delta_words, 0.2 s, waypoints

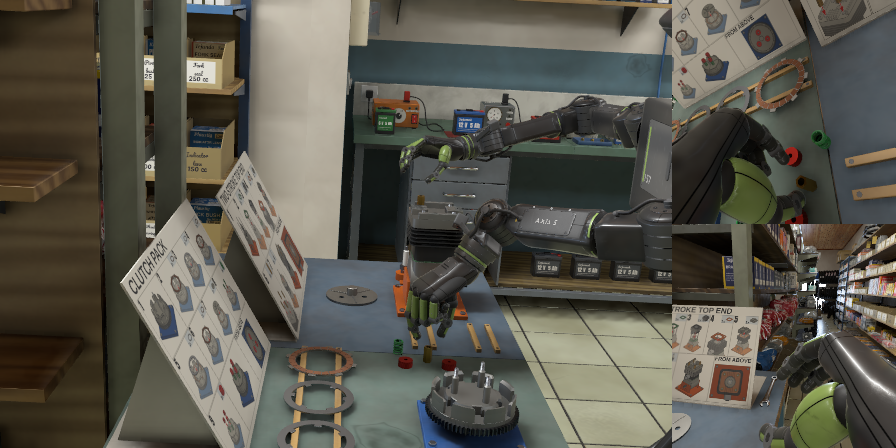R 216 397 1910, -48 62 -61, -85 -49 18, 47, tips 15 16 124, 21 78 126, 4 78 126, -13 78 122, -28 80 109. L 190 554 1316, 0 100 0, 95 0 31, 17, tips 15 -25 124, 15 -70 125, 6 -43 74, -10 -40 66, -21 -40 59. Base. Camera 611, 1 27 96, 100 -5 0

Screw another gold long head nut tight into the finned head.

R right 0 open 1t500500500i500500500m500500500r500500500l500500500 L down 2 ccw 8 close 1t500500500i500500500m500500499r500500500l500500500 B500500500
